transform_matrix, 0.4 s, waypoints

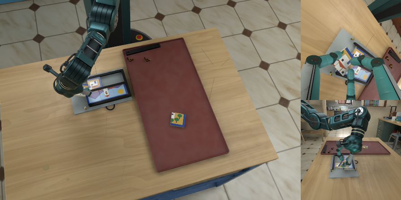R 361 -405 80, -31 33 -89, 22 94 27, 34, tips 0 -33 152, 7 4 144, -31 18 153. Base. Camera 907 -517 1028, -32 29 -90, 58 81 5
matrix: -0.923 0.225 -0.312 0.361 0.117 0.937 0.328 -0.405 0.367 0.266 -0.892 0.080; gripper: 0.034; thumb: 0.000 -0.033 0.152; index: 0.007 0.004 0.144; middle: -0.031 0.018 0.153
base: 0.000 0.000 0.000

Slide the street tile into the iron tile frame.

matrix: -0.836 -0.098 -0.540 0.327 -0.235 0.953 0.191 -0.414 0.496 0.286 -0.820 0.067; gripper: 0.019; thumb: 0.000 -0.012 0.145; index: 0.006 0.004 0.144; middle: -0.005 0.004 0.141
